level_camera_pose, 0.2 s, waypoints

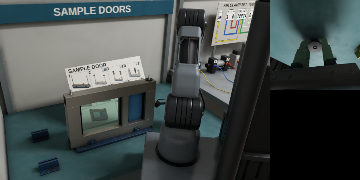R 219 666 1002, 0 100 0, 3 0 100, 30. Base. Camera 1453, 1 44 90, 100 -3 0
R555667500500600500503500600030 B500500500

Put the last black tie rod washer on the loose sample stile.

R554658500500600500504500600015
